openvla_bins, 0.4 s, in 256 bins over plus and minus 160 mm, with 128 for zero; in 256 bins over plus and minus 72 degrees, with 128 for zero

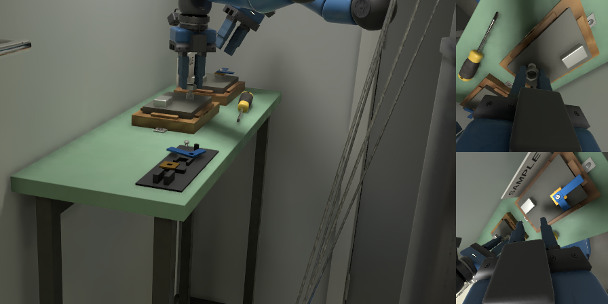R -9 -270 1556, -52 84 16, 62 24 75, 35. L -85 -158 1387, -7 95 32, -92 7 -40, 26. Base. Camera 376, 6 -95 -32

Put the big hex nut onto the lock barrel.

128 128 128 128 128 128 95 128 133 130 128 128 128 44 128 128 128
